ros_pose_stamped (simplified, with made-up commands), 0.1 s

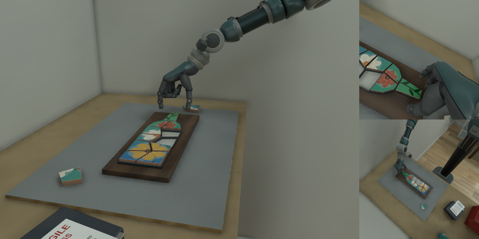R 517 -330 66, -4 27 -96, 100 8 -2, 46, tips 15 5 125, 15 88 126, 6 44 75, -10 40 66, -21 39 59. Base. Camera 276 502 354, 24 -90 -36, -97 -26 0
pose: {position: {x: 0.5166, y: -0.3305, z: 0.0663}, orientation: {x: -0.674, y: -0.726, z: -0.087, w: 0.105}}
gripper: {position: 0.0455}
thumb: {thumb_x: 0.0153, thumb_y: 0.0054, thumb_z: 0.1247}
index: {index_x: 0.0151, index_y: 0.0881, index_z: 0.1257}
middle: {middle_x: 0.0058, middle_y: 0.0438, middle_z: 0.0745}
ring: {ring_x: -0.0097, ring_y: 0.0401, ring_z: 0.0659}
little: {little_x: -0.0211, little_y: 0.0393, little_z: 0.0593}
base: {forward: 0.0000, left: 0.0000, turn_left: 0.000}

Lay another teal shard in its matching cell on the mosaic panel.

pose: {position: {x: 0.5070, y: -0.3792, z: 0.0733}, orientation: {x: -0.648, y: -0.750, z: -0.082, w: 0.102}}
gripper: {position: 0.0451}
thumb: {thumb_x: 0.0152, thumb_y: 0.0055, thumb_z: 0.1247}
index: {index_x: 0.0152, index_y: 0.0878, index_z: 0.1255}
middle: {middle_x: 0.0058, middle_y: 0.0438, middle_z: 0.0746}
ring: {ring_x: -0.0097, ring_y: 0.0398, ring_z: 0.0659}
little: {little_x: -0.0216, little_y: 0.0394, little_z: 0.0588}
base: {forward: -0.0002, left: 0.0000, turn_left: 0.000}
